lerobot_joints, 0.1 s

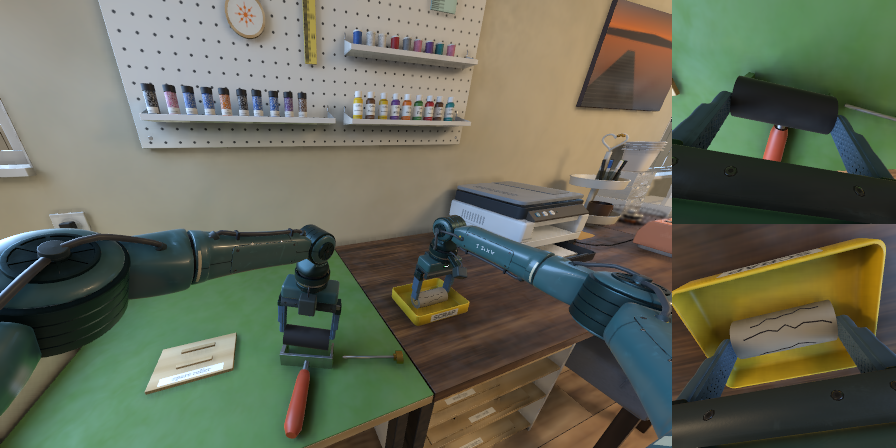R joints 79 57 -76 65 -97 86 6, 550 -461 810, 9 1 -100, -1 100 1, 100. L joints 105 -12 -114 59 113 -80 -138, 495 -84 840, 3 10 -99, -38 -92 -11, 100. Torso joints 267. Base. Camera 118 -29 1234, 89 -28 -36, -30 -95 0
{"right_j1.pos": 79.2, "right_j2.pos": 57.2, "right_j3.pos": -76.5, "right_j4.pos": 64.9, "right_j5.pos": -97.3, "right_j6.pos": 86.5, "right_j7.pos": 6.3, "right_grip.pos": 91, "left_j1.pos": 104.9, "left_j2.pos": -11.5, "left_j3.pos": -114.0, "left_j4.pos": 58.6, "left_j5.pos": 113.0, "left_j6.pos": -80.4, "left_j7.pos": -137.9, "left_grip.pos": 91, "t1.pos": 267.5, "forward.pos": 0.0, "left.pos": 0.0, "turn_left.pos": 0.0}

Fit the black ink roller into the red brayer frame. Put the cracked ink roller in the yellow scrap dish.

{"right_j1.pos": 79.1, "right_j2.pos": 57.2, "right_j3.pos": -76.5, "right_j4.pos": 65.0, "right_j5.pos": -97.3, "right_j6.pos": 86.3, "right_j7.pos": 6.5, "right_grip.pos": 82, "left_j1.pos": 104.3, "left_j2.pos": -12.1, "left_j3.pos": -113.8, "left_j4.pos": 58.5, "left_j5.pos": 112.5, "left_j6.pos": -79.6, "left_j7.pos": -137.2, "left_grip.pos": 82, "t1.pos": 267.5, "forward.pos": -0.2, "left.pos": 0.0, "turn_left.pos": 0.0}
